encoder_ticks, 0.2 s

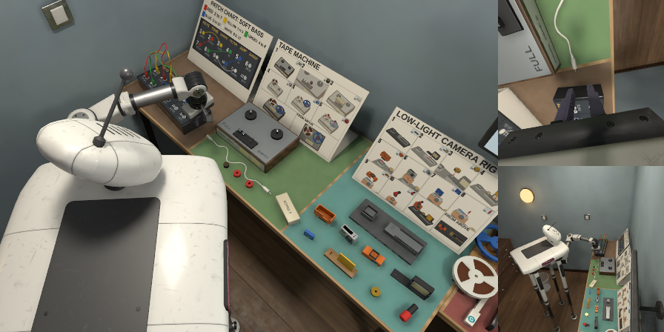R joints -44 104 81 115 85 92 67, 700 -101 107, 20 7 -98, -65 75 -8, 24. Torso joints 509. Base. Camera -247 -257 1129, 58 -2 -82, -5 -100 -1
1547,3230,2966,3355,3021,3100,2807,24,509,0,0,2048

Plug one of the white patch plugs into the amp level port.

1599,3237,3018,3361,3065,3101,2825,24,509,0,0,2048
